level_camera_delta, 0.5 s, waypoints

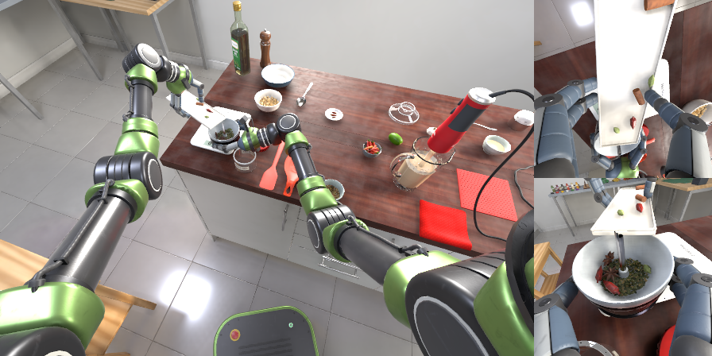R -144 636 604, -80 35 48, 51 0 86, 99, tips 0 -57 145, 12 59 146, -12 58 147. L -263 582 697, 11 99 13, 64 -17 75, 61, tips 0 38 145, 12 -40 146, -12 -40 146. Base. Head -9 56. Camera 696, 0 83 55, 100 0 0

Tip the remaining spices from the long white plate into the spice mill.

R500499500500500500485t500528500i500478500m500473501 L501493500504503505485t500481496i500516498m500515498 B500500500
